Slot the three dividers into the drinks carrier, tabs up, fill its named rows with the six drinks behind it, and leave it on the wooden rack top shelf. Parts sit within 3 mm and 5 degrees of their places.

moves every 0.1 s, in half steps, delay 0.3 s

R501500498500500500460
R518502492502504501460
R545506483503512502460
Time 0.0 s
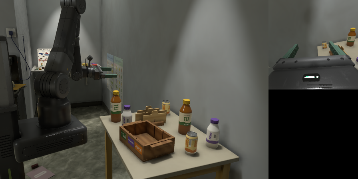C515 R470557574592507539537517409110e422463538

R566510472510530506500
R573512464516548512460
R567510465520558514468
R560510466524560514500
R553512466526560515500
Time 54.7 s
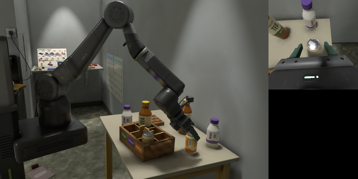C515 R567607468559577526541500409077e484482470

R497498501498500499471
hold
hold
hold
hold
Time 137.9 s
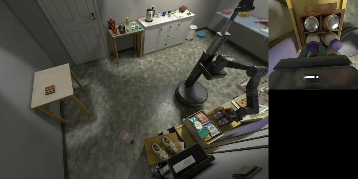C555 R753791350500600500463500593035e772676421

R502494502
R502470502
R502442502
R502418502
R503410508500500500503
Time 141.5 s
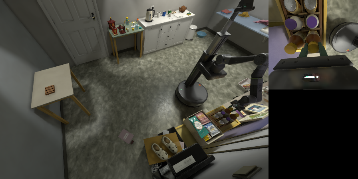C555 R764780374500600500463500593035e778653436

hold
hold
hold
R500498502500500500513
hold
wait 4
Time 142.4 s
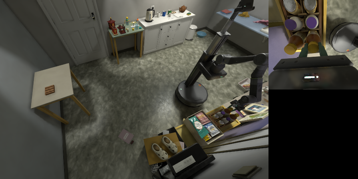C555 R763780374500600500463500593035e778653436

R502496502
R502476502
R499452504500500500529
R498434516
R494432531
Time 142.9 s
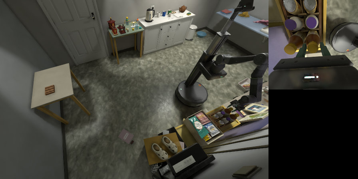C555 R763779374500600500463500593048e778653436

R486448557
R481468578
R478476588
R477478590
R479480590
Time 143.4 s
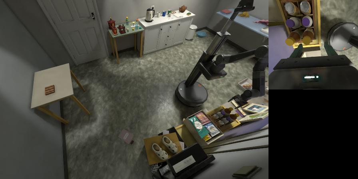C555 R761764383500600500463500593077e777642446

R480482586
R482484570
R489488551
R494494527
hold
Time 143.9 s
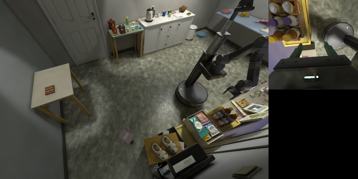C555 R755759406500600500463500593077e774630462

hold
hold
R502498502
hold
hold
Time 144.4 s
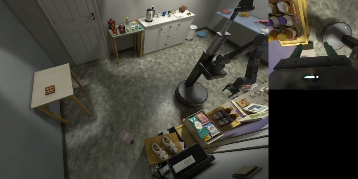C555 R754758411500600500463500593077e773628467

hold
hold
hold
hold
hold
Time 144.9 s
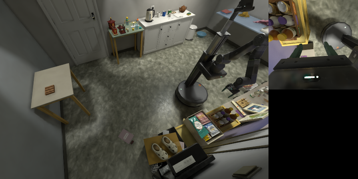C555 R754758411500600500463500593077e773628467

hold
hold
hold
hold
hold
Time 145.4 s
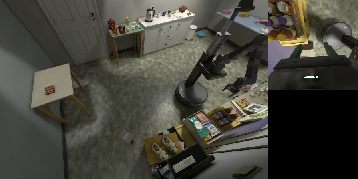C555 R754758411500600500463500593077e773628467

done
